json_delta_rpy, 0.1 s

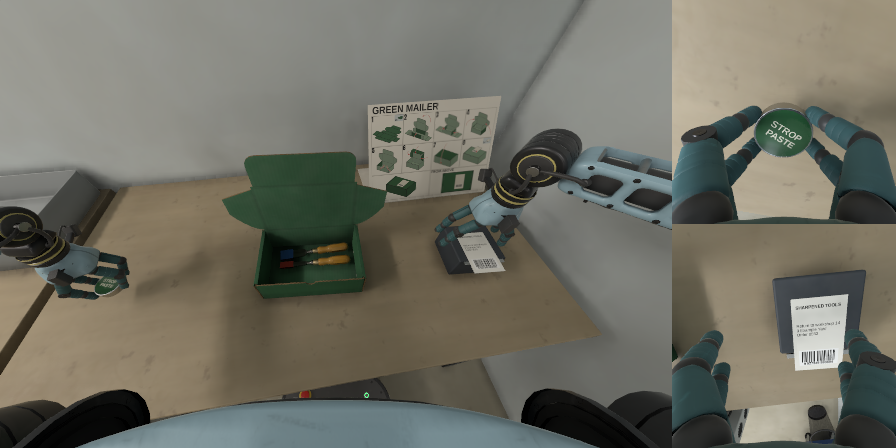R 425 -311 142, 7 0 -100, 0 -100 0, 112, tips 19 -66 131, 19 66 131, -19 66 131, -19 -66 131. L 344 536 62, 0 0 -100, 42 -91 0, 40, tips 19 28 131, 19 -29 131, -19 -30 131, -19 29 131. Base. Head 0 52. Camera 127 1 565, 61 0 -79, 0 -100 0

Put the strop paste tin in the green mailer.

{"left": {"position": {"x": 1.6, "y": -21.3, "z": 4.6}, "rotation": {"roll": 0.0, "pitch": -0.1, "yaw": -1.3}, "grip": 0.23}}
